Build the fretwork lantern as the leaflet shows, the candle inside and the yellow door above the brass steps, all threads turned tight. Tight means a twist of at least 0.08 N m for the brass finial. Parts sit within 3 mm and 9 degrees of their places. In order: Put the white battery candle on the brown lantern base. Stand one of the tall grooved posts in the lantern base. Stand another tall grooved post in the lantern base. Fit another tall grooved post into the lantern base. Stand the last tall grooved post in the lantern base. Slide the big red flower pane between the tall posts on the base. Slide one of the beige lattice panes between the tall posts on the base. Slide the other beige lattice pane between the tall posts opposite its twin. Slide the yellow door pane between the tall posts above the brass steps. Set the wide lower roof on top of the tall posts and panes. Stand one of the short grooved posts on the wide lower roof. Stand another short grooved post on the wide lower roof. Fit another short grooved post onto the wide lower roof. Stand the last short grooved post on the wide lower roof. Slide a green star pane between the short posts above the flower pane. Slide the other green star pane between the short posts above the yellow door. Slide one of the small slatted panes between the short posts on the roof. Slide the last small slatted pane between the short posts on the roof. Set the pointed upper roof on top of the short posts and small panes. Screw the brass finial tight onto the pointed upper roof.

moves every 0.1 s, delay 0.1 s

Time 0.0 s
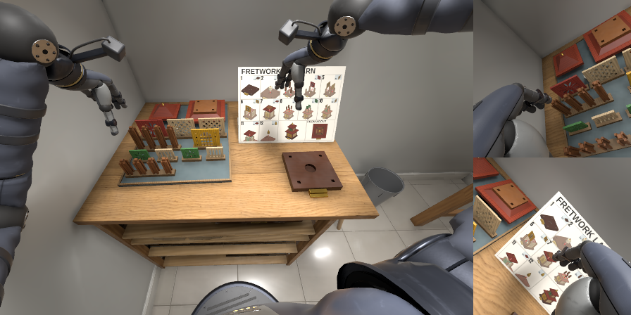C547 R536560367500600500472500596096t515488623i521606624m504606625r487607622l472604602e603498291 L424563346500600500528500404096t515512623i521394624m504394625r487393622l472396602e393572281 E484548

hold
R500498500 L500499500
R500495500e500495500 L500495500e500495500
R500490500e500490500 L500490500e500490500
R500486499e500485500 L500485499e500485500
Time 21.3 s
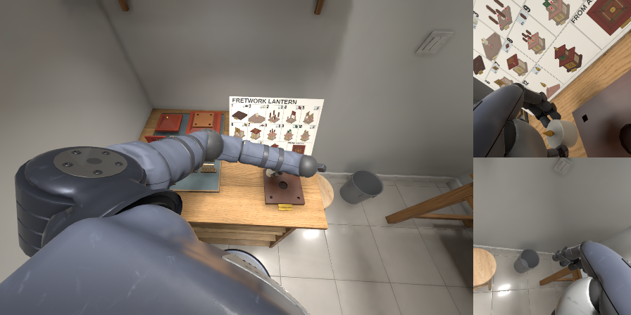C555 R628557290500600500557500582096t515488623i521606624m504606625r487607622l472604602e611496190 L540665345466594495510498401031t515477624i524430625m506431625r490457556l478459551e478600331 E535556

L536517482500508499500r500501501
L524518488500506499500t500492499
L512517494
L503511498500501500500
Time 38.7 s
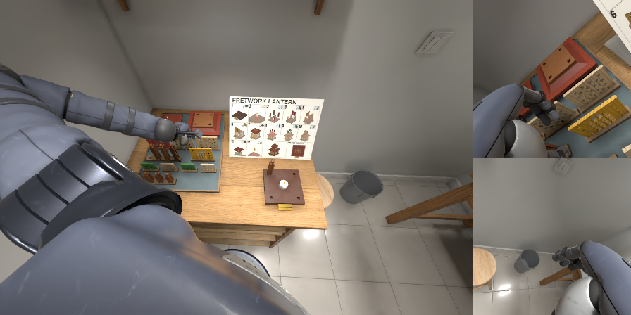C555 R628557290500600500557500582096t515488623i521606624m504606625r487607622l472604602e611496190 L443645369494600501497501400036t515479624i524428625m506427625r490460566l479461560e391545320 E535556

L445500509499499497500e499470491
L445500510
L445500509500500498500
L447504508500499498500
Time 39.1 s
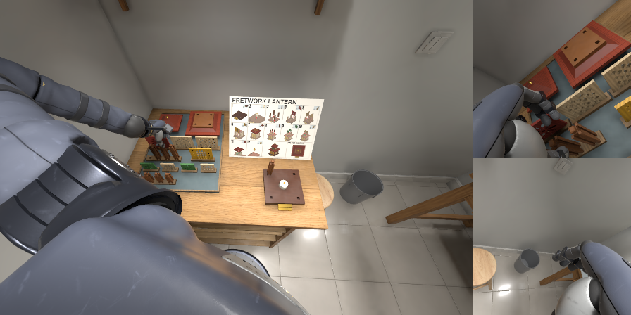C555 R628557290500600500557500582096t515488623i521606624m504606625r487607622l472604602e611496190 L419645373497600500498500400036t515479624i524428625m506427625r490460566l479461560e390531316 E535556

L452509507500499498500
L468514505
L483516503
L494511502500500500500
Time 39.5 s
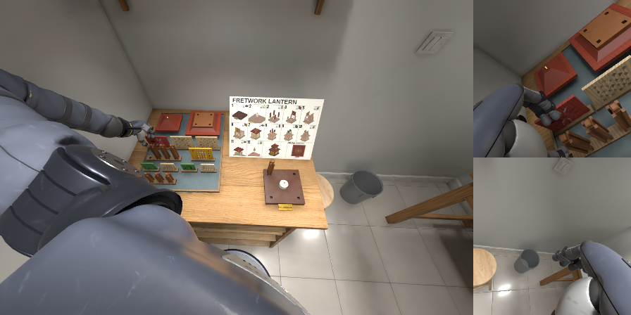C555 R628557290500600500557500582096t515488623i521606624m504606625r487607622l472604602e611496190 L402649376500600500499500400036t515479624i524428625m506427625r490460566l479461560e388533313 E535556

hold
hold
hold
hold
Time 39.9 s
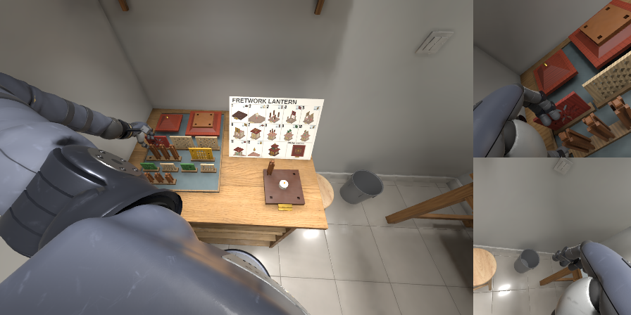C555 R628557290500600500557500582096t515488623i521606624m504606625r487607622l472604602e611496190 L401651376500600500499500400036t515479624i524428625m506427625r490460566l479461560e387535313 E535556

Le498501497
L499500500e496503494
Le495505493
Le495505493
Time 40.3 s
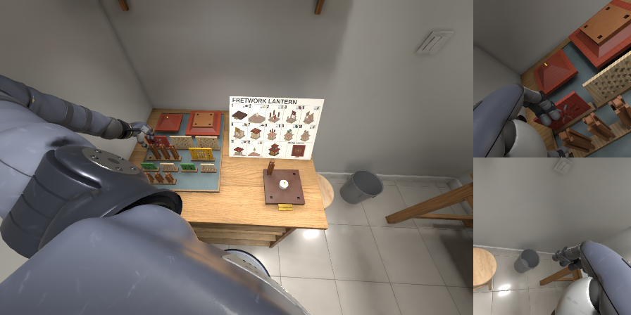C555 R628557290500600500557500582096t515488623i521606624m504606625r487607622l472604602e611496190 L401651376500600500499500400036t515479624i524428625m506427625r490460566l479461560e387536312 E535556

Le495506493
hold
Le496506494
hold
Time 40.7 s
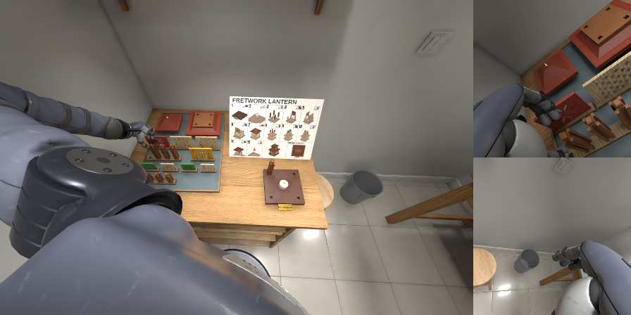C555 R628557290500600500557500582096t515488623i521606624m504606625r487607622l472604602e611496190 L401651376500600500499500400036t515479624i524428625m506427625r490460566l479461560e385538309 E535556

L501499500e496504493
Le497503495
hold
hold
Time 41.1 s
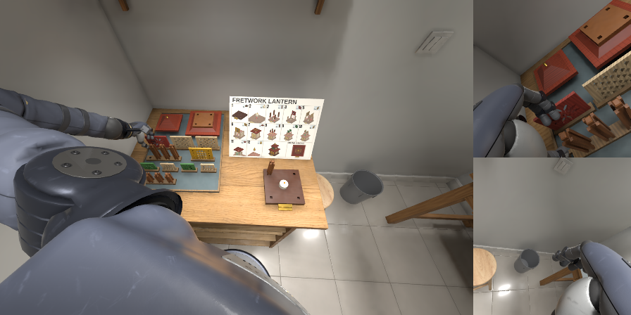C555 R628557290500600500557500582096t515488623i521606624m504606625r487607622l472604602e611496190 L401651376500600500499500400036t515479624i524428625m506427625r490460566l479461560e383540307 E535556

hold
L500508501
L500517501
L500522501
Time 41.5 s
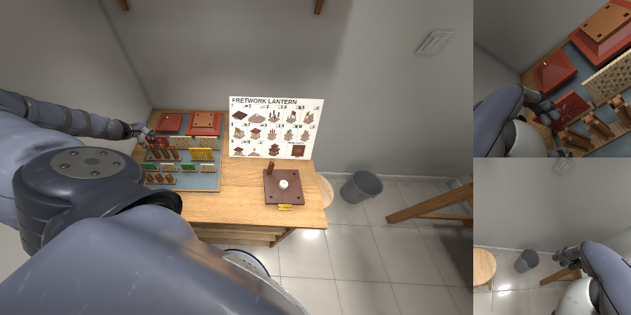C555 R628557290500600500557500582096t515488623i521606624m504606625r487607622l472604602e611496190 L401653376500600500499500400036t515479624i524428625m506427625r490460566l479461560e383541307 E535556

L500522500
L500520500
L500516500
L500509500
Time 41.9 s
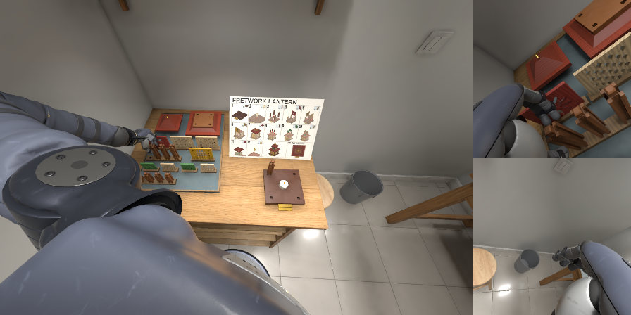C555 R628557290500600500557500582096t515488623i521606624m504606625r487607622l472604602e611496190 L401663376500600500499500400036t515479624i524428625m506427625r490460566l479461560e385547311 E535556

hold
hold
Lt500497500i500503500m500504500
Lt500489500i500511500m500512500
Li500511500
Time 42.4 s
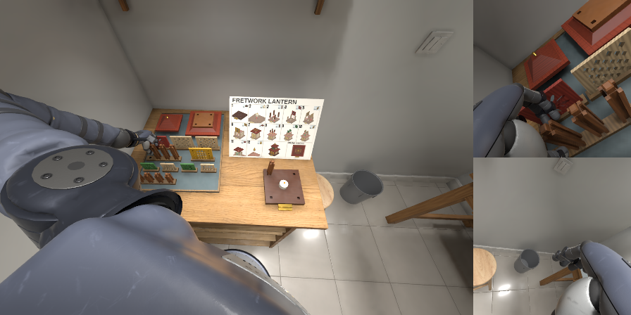C555 R628557290500600500557500582096t515488623i521606624m504606625r487607622l472604602e611496190 L401664376500600500499500400035t515478624i524428625m506428625r490460566l479461560e386549312 E535556

Lt500492500i500505500m500505500
Lt500498500i500503500m500503500
Lt501494498i499504499m500504498r500500499l500500499
Lt501485495i498508497m499509496r500500497l500500497
